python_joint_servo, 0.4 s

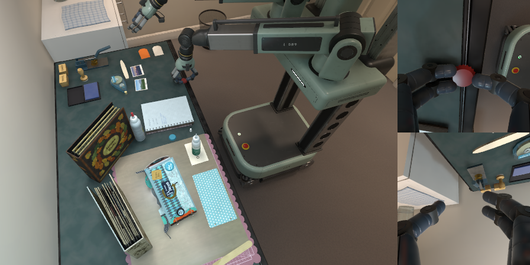R joints 19 88 81 0 -40 -90, 695 -395 192, 71 -25 -67, 33 94 0, 52, tips 0 -35 146, 12 34 147, -12 34 147. L joints -36 77 157 -3 -73 36, 530 -159 -3, 10 0 -100, -100 1 -10, 18, tips 0 19 128, 12 -17 130, -12 -16 130. Torso joints 599. Camera 748 688 875, -18 -51 -84, -95 32 1
right.servo_j([0.335, 1.543, 0.081, 0.000, -0.699, -1.569])
right.gripper.move(0.052)
right.move_thumb(0.000, -0.035, 0.146)
right.move_index(0.012, 0.034, 0.147)
right.move_middle(-0.012, 0.034, 0.147)
left.servo_j([-0.623, 1.346, 0.157, -0.057, -1.268, 0.632])
left.gripper.move(0.018)
left.move_thumb(0.000, 0.019, 0.128)
left.move_index(0.012, -0.017, 0.130)
left.move_middle(-0.012, -0.016, 0.130)
torso.move(0.599)

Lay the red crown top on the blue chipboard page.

right.move_index(0.012, 0.035, 0.147)
left.servo_j([-0.622, 1.361, 0.154, -0.057, -1.284, 0.629])
left.gripper.move(0.003)
left.move_thumb(0.000, 0.014, 0.127)
left.move_index(0.012, -0.012, 0.129)
left.move_middle(-0.012, -0.013, 0.129)
